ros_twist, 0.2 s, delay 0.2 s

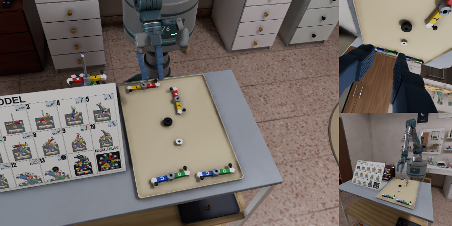R 515 -116 164, 71 3 -70, -2 100 2, 33. Base. Camera 1232 -298 962, -57 19 -80, 21 97 8

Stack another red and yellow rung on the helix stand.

twist: {linear: {x: -0.018, y: 0.185, z: -0.139}, angular: {x: -0.06, y: -0.01, z: -0.07}}
gripper: {position: 0.033}
cmd_vel: {linear: {x: 0.000, y: 0.000}, angular: {z: 0.00}}
